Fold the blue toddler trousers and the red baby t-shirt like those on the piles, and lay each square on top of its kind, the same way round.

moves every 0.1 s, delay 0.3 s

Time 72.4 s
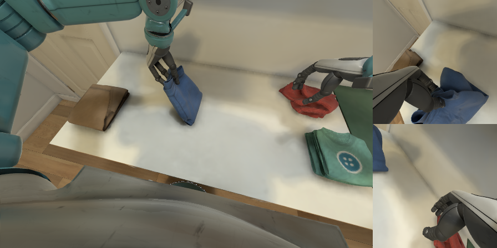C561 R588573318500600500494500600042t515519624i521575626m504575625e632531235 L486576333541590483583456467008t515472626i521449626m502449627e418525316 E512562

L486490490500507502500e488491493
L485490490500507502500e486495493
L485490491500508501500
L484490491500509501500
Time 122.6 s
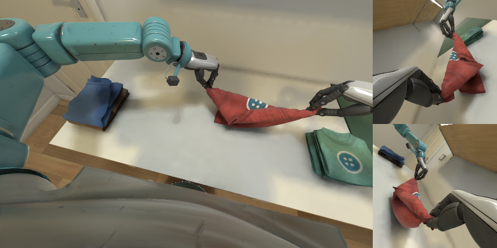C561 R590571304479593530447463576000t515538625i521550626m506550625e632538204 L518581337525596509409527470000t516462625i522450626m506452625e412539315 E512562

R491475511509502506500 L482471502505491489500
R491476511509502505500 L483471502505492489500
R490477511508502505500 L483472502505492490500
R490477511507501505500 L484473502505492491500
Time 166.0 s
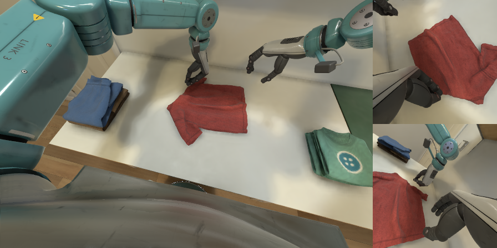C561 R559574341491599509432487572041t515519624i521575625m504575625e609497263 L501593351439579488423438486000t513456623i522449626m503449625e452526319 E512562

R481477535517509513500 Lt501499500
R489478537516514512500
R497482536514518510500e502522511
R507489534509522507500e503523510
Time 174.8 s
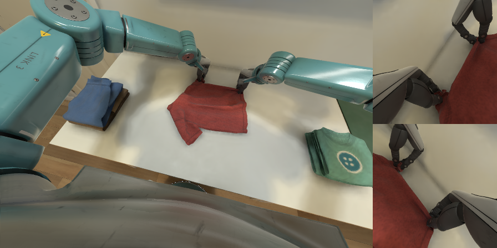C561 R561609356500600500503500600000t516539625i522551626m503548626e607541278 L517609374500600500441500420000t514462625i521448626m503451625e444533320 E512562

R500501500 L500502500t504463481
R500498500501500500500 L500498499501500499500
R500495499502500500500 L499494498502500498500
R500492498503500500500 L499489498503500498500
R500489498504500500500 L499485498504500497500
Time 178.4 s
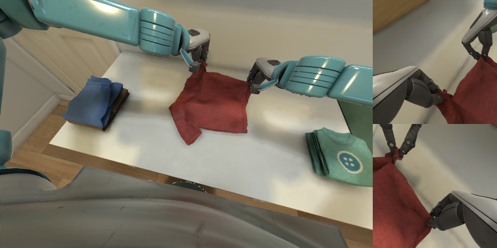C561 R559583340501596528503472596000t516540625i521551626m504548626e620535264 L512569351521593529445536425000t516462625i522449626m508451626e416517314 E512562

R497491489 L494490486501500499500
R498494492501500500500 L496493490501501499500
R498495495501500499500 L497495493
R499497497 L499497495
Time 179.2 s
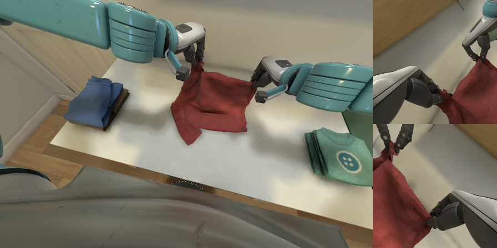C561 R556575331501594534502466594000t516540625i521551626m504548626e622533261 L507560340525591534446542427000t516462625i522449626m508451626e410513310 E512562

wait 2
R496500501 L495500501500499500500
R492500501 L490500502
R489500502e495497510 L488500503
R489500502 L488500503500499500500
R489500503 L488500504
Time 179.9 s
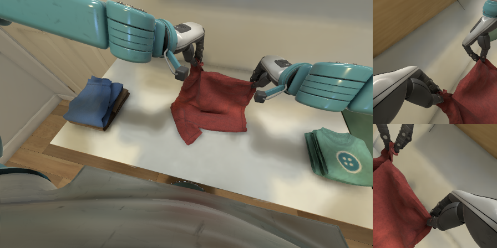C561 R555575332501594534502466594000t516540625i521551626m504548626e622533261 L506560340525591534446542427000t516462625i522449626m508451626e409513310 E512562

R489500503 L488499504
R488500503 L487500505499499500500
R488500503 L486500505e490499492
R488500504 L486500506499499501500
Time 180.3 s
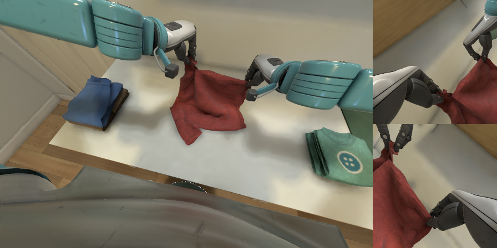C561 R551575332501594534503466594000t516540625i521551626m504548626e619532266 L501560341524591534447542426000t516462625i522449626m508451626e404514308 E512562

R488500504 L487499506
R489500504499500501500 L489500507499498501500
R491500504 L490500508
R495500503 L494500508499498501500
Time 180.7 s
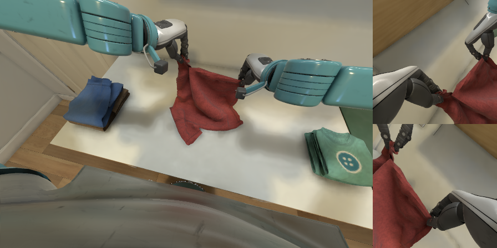C561 R546575334501594534502466594000t516540625i521551626m504548626e615532271 L495560344523591533448541425000t516462625i522449626m508451626e399514305 E512562

R498501503 L498501508
R502502504499500500500 L504503509499499501500
R506504505498500500500 L509506512499498501500
R510506507498500500500 L514509514499498501500
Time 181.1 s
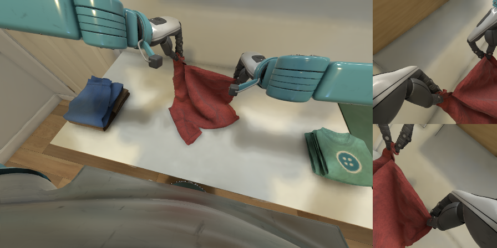C561 R542575335501594533503467594000t516540625i521551626m504548626e612532274 L492560347521592533449539423000t516462625i522449626m508451626e397515303 E512562

R513507508498500500500 L518512516499498501500
R515509509498500500500 L520514518498499501500e525501514
R516510510498500500500 L520515518498499501500e525501513
R516511510498500500500e506500494 L520515516498499501500
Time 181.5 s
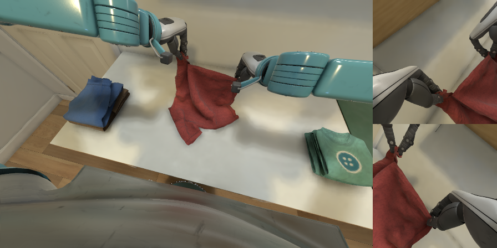C561 R545577338501595530503470595000t516540625i521551626m504548626e613533273 L496564352519593531450537421000t516462625i522449626m508451626e401515307 E512562

R516510510497500500500 L520515514498500501500
R516510510497500500500 L519515512498500501500
R517512509497500500500 L519515511498500501500
R518513509497500500500 L520516511498500502500
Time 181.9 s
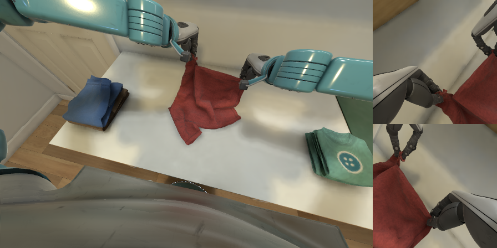C561 R552581342501596527503473596000t516540625i521551626m504548626e615534270 L504569359517594528451533419000t516462625i522449626m508451626e412515312 E512562

R518513510497500500500 L520515510498500502500
R517513510497500500500 L518516509497500502500
R516513509497500500500 L517516508497500501500
R514513508497500501500 L517515508498500501500e522506504
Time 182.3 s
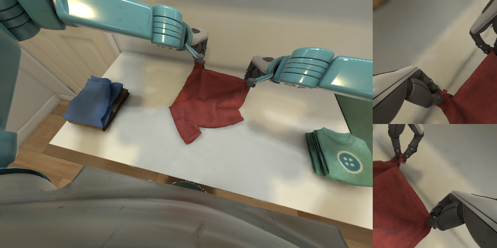C561 R559586346501597522503478597000t516540625i521551626m504548626e617535268 L513576364515596525450529419000t516462625i522449626m508451626e422519316 E512562

R513512507497500501500 L516515508498500502500e522505503
R512511506497500500500 L514515507497500502500e520505502
R511511506497500500500 L513514506497500501500
R510510506498500500500 L511513506497501501500
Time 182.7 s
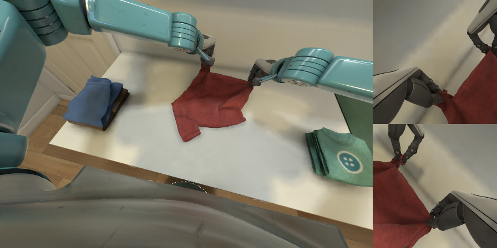C561 R565592349500598518503482598000t516540625i521551626m504548626e618536267 L520583367513597521449525417000t516462625i522449626m508451626e432522319 E512562

R509510505498500500500 L510513505497501502500
R508509504498500500500 L509511505498501502500
R507508503498500500500 L509511504498501502500
R507507503498500500500 L508510504498501501500
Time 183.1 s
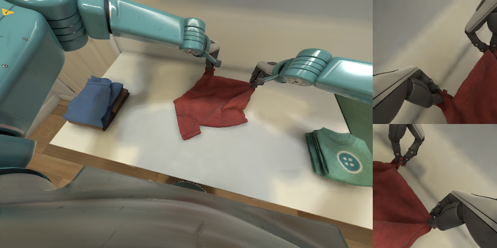C561 R570596352500599514503486599000t516540625i521551626m504548626e618537267 L525589370511598516448520417000t516462625i522449626m508451626e440525319 E512562

R506507503498500500500 L507509504498501501500
R505506503498500500500 L506508503498501501500
R504506503498500500500 L505508503498500501500
R504505502 L505507503499500501500
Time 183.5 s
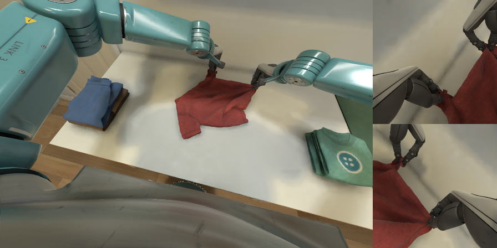C561 R573600353500599511503489599000t516540625i521551626m504548626e617539267 L529593372509599513447516417000t516462625i522449626m508451626e446527320 E512562

R503505502499500500500 L505507502499501501500
R504505502499500500500 L504506501498501501500
R503504502499500500500 L504505502
R502502501 L502503502
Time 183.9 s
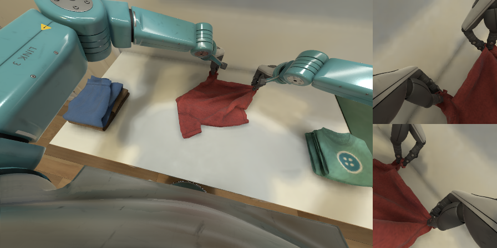C561 R575602354500600508502492600000t516540625i521551626m504548626e617539268 L531597373507599511446513417000t516463625i522449626m508451626e450530319 E512562

R501501500 L501501500
hold
L500500500500500501500
hold
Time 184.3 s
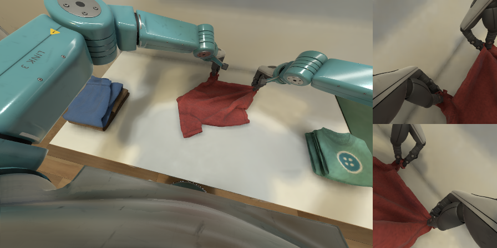C561 R576604355500600507502493600000t516540625i521551626m504548626e616540268 L532599373506599509445511417000t516463625i522449626m508451626e452532319 E512562

hold
L499500500t504464482
L499501501t502475489i498513494m497504496
L498501501499501500500t500499497i499492500m497490499
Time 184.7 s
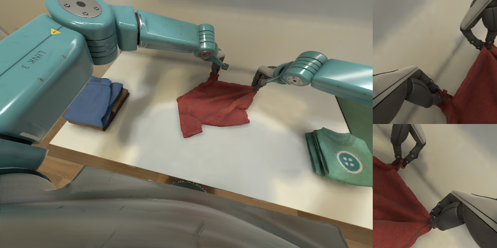C561 R576604355500600507502493600000t516540625i521551626m504548626e616540268 L532599373506599509445511417000t516463625i522449626m508451626e452532319 E512562

L498501501t499516499i500480500m498478501
L498501501499501500500t500521500i498477500m498482500
L498501501499501501500t500519501i498482499m499484500
L498501501499501501500t500508500i499494499m499493499
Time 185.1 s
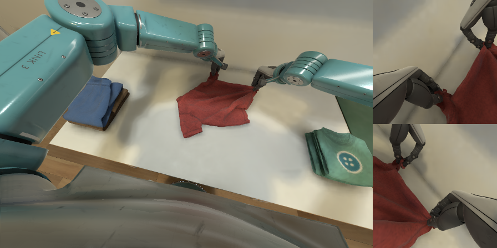C561 R576604355500600507503493600000t516540625i521551626m504548626e616540268 L531599373505600508444510417001t515461623i523445626m505445625e452532319 E512562

L498501501t500501500m500497500
L498501501499501500500
L498501501i500501500
L498501501
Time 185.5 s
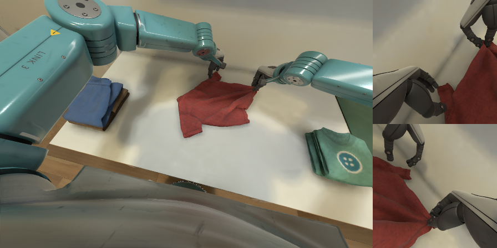C561 R576604355500600507503493600000t516540625i521551626m504548626e616540268 L531599374505600507443508418041t515481624i521425625m504426625e452532319 E512562

L499501501500500501500
hold
hold
hold
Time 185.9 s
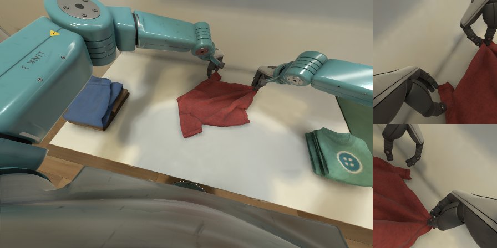C561 R576604355500600507503493600000t516540625i521551626m504548626e616540268 L530600374505600506443508419039t515480624i521426625m504426625e451533319 E512562

R500500500500498500500 L498497500500501500500e498494500
R500500500500497500500e500495501 L497493500
R500499500500496500500e501495499 L496490499500501500500
R499499500500495500500 L496490499500502500500
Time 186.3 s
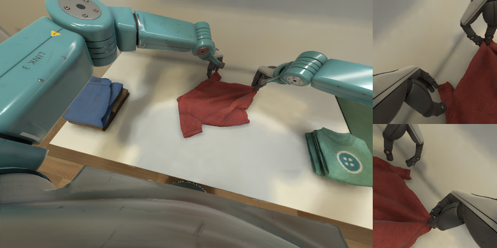C561 R576604355500600507502493600000t516540625i521551626m504548626e616540268 L530600374504600506442507419039t515480624i521426625m504426625e452533319 E512562

R500500500500494500500 L497490498
R501500500501494500500 L497489498499502500500
R501499500501493500500 L497487497500503500500
R500499500501492500500 L497485496500504500500
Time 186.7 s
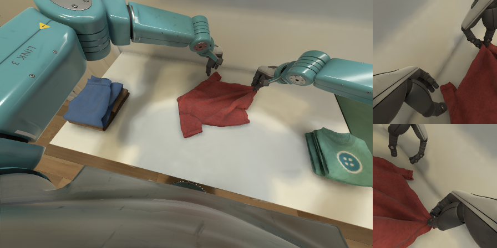C561 R576604354500600507496493600000t516540625i521551626m504548626e617539268 L528596374504600506440507420039t515480624i521426625m504426625e450529319 E512562

R500499500501491500500 L497485494500505500500
R500500500501490500500 L497486493500505500500
R500500499501488501500 L498489490500506500500
R500500499501487501500 L499491488499507500500
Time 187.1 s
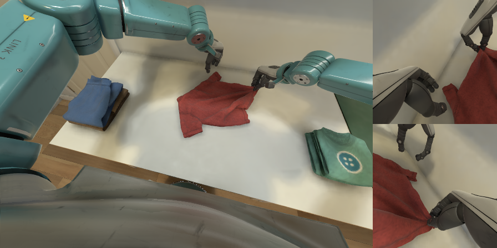C561 R576603355499600509485491598000t516540625i521551626m504548626e618538267 L527590372504600506437507423039t515480624i521426625m504426625e446527319 E512562

R501500500502486501500 L501493483499510500500
R501500500502485501500 L504494478499512501500
R501500500502484501500 L508495472500514501500e495494499
R501500500502483501500 L513495466499516501500e499494499
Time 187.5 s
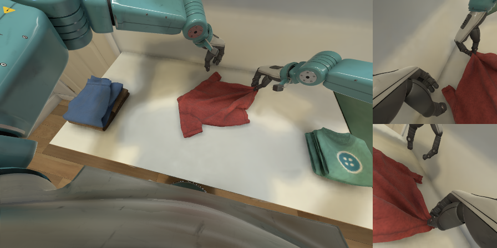C561 R576603354496599510468489594000t515540625i521551626m504548626e619538266 L526586368505600505430507429039t515480624i521426625m504426625e442524319 E512562

R501499501502484501500 L516496463499517501500e502495499
R500500501502484501500 L519496461499517501500
R499500501502486501500 L520497462499517501500
R500500500502488501500 L519499464499516501500
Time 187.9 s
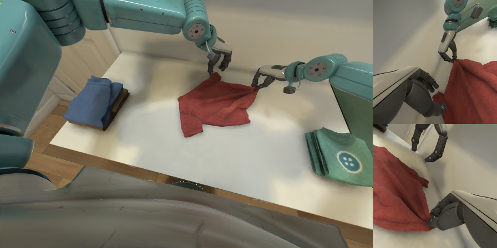C561 R576603355492599511447486584000t515540625i521551625m504548626e619540265 L530584355504600503416506446039t515480624i521426625m504426625e440522319 E512562

R501500500502491501500 L519501468499513501500
R501500500501493501500 L519504471499511501500
R500500500501494501500 L519508474499510501500
R500500501501495501500 L518511476499509501500
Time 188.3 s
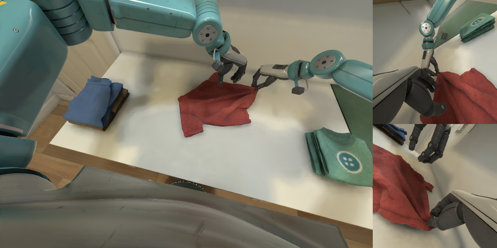C561 R576603355488599512433483572000t515540625i521551625m504548626e618545266 L539583340504600502406504467039t515480624i521426625m504426625e443522319 E512562

R500501500501496500500 L517512478500508501500e518505498
R500500500501496500500 L517513481500507501500e518506498
L516514483500506501500e518506497
R501500501500498501500 L514514485500505501500
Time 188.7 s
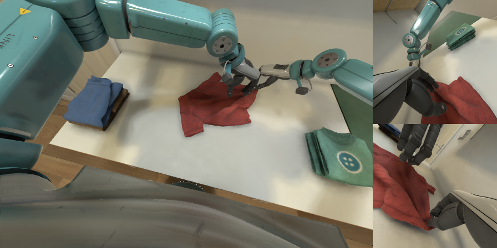C561 R576603355486598513428481566000t515540625i521551625m504548626e617548266 L547586329502600500402502481039t515480624i521426625m504426625e450524319 E512562

R500499501500498501500 L513512487500504500500
R500501499 L512512488500504500500
L511510491500503500500
L509509492500503500500
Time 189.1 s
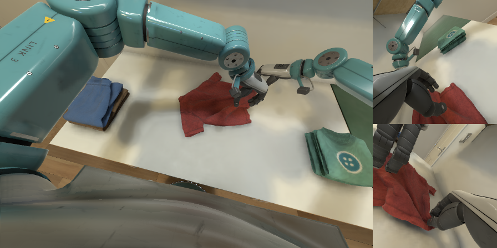C561 R576603355484598513425480563000t515540625i521550625m504548626e616548267 L553592322500600501401501490039t515480624i521426625m504426625e458527318 E512562

R500500500501499500500 L508508492
R500500501 L507507493500502500500
L505504496e505508499
hold
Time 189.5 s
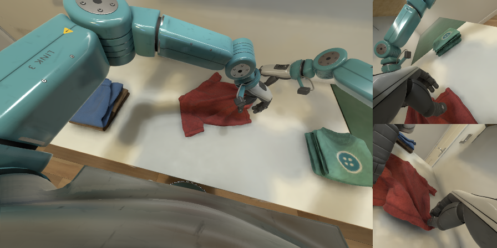C561 R576603355484598513425480563000t515540625i521550625m504548626e616549267 L557596318500600500400500494039t515480624i521426625m504426625e463530317 E512562

hold
hold
L501504500
L502507500e502510500
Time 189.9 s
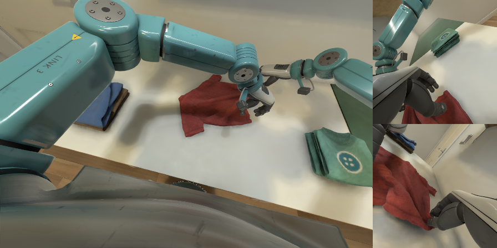C561 R576603355484598513424479562000t515540625i521550625m504548626e616549267 L559597316500600500400500496039t515480624i521426625m504426625e465533316 E512562

L503510500e502514499
L503512500e503515499
L504513499e503517498
L504514499e503521497
L504513500e503519497
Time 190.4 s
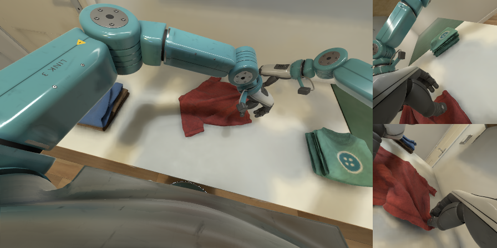C561 R576603355484598513424479562000t515540625i521550625m504548626e616549267 L560600316500600500400500496039t515480624i521426625m504426625e465536316 E512562

L503512499e503516497
L503511500e503513497
L503509500e503511497
Le502507498
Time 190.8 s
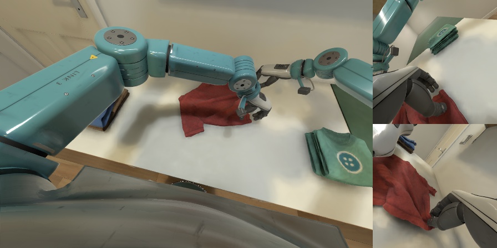C561 R576603355484598513424479562000t515540625i521550625m504548626e616549267 L561605316500600500400500496039t515480624i521426625m504426625e466544315 E512562

hold
hold
hold
L499501500t500495500i500505500m500505500
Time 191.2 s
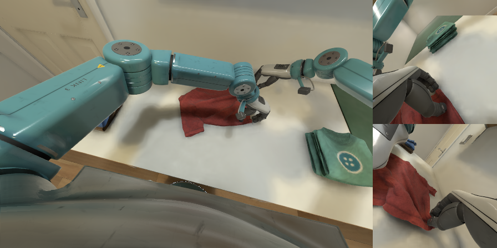C561 R576603355484598513424479562000t515540625i521550625m504548626e616549267 L563609316500600500400500496039t515481624i521426625m504426625e467548314 E512562

L498501500e498505500
L497501500i500505500m500505500e497508500
Lt500496500i500505500m500505500e497509499
L498501500t500496500m500505500
L498501500t500496500i500505500m500505500e497508499
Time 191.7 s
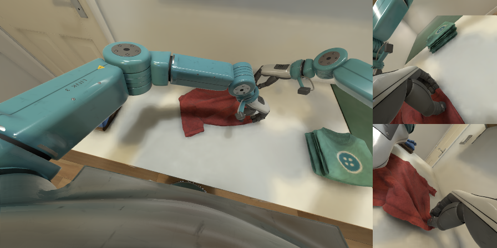C561 R576603355484598513424479562000t515540625i521550625m504548626e616549267 L562609316500600500400500496032t515477624i521431625m504431625e467549314 E512562

L498501500t500496500i500505500m500505500e497509499
L498501500t500495500i500505500m500505500e497508499
L497502500t500495500i500505500m500505500e497505500
Lt500495500i500505500m500505500e498503500
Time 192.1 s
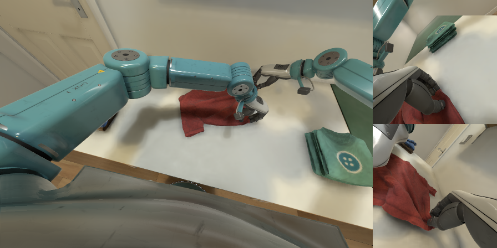C561 R576603355484598513424479562000t515540625i521550625m504548626e616549267 L561609316500600500400500496023t515474624i521436625m504436625e466552314 E512562

L498502500t500495500i500505500m500505500
L498502500t500495500i500505500m500505500
L498502500t500494500i500505500m500505500
L498502500t500494500i500506500m500505500
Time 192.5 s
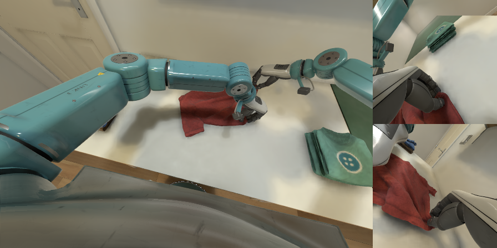C561 R576603355484598513424479562000t515540625i521550625m504548626e616549267 L560609316500600500400500496012t515469625i521442625m504443625e464554313 E512562

L498502500t500493499i500506499m500506499
L498503500t500492499i500507498m500506499
L498503500t501491498i499506498m500503499
Lt502478492i498514494m501507496
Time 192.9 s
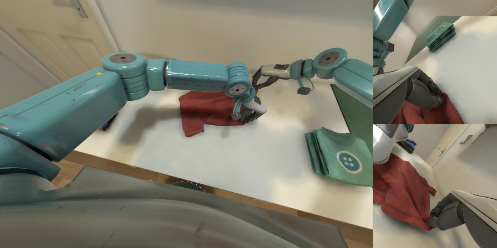C561 R576603355484598513424479562000t515540625i521550625m504548626e616549267 L559609316500600500400500496003t515465625i521447626m504448626e463554314 E512562

Lt504466484i497523489m501512493
Lt505464482i498525488m501513493
Lt505464482
hold
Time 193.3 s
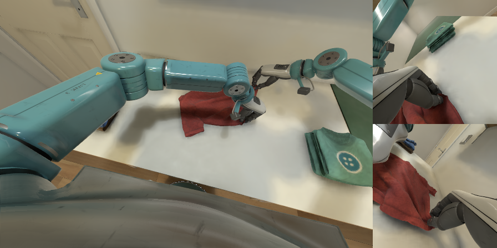C561 R576603355484598513424479562000t515540625i521550625m504548626e616549267 L559609315500600500400500496000t514463625i520449626m504449626e463554314 E512562

Li497524488
hold
R500499500 L500500499
R499497499500500501500 L500497497
R498495499 L500493495500500499500
R497493499501500501500 L500490494500500498500
R496493499501500501500 L499489494500500498500
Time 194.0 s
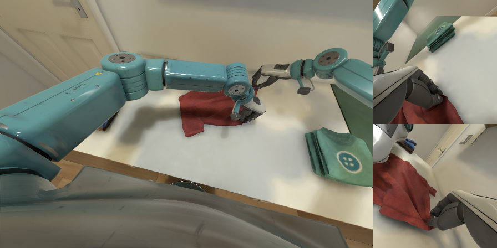C561 R576603355484598513424479562000t515540625i521550625m504548626e616549267 L559609315500600500400500496000t514463625i522450625m503451625e463554314 E512562

R496493499501500502500e503495498 L499488493500500498500
R496492499502500502500 L500487492500500498500
R495491499502500502500 L500486492500500497500
R494490499502500502500 L499484492500500497500
